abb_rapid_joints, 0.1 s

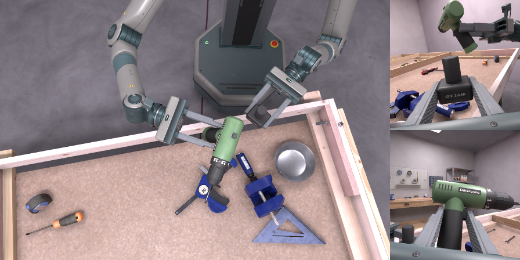R joints 39 40 -24 92 -51 49 -57, 706 -173 281, 34 93 12, 93 -33 -14, 47. L joints 16 11 -32 127 -164 48 6, 609 -48 165, 76 -64 -9, -64 -77 0, 62. Torso joints 626. Camera 909 -225 1050, -28 -2 -96, -3 100 -1
T_ROB_R: MoveAbsJ [39.3,39.6,-23.9,91.7,-50.8,49.4,-57.0], vmax, fine, tool0;
T_ROB_R: g_MoveTo 47.3;
T_ROB_L: MoveAbsJ [16.0,10.5,-32.0,127.2,-164.3,48.1,5.8], vmax, fine, tool0;
T_ROB_L: g_MoveTo 61.8;
Set_torso [626.4];

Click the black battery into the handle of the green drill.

T_ROB_R: MoveAbsJ [34.9,31.0,-17.5,94.4,-43.3,53.3,-66.8], vmax, fine, tool0;
T_ROB_R: g_MoveTo 37.8;
T_ROB_L: MoveAbsJ [15.9,10.5,-32.0,127.3,-164.3,48.0,5.8], vmax, fine, tool0;
T_ROB_L: g_MoveTo 52.1;
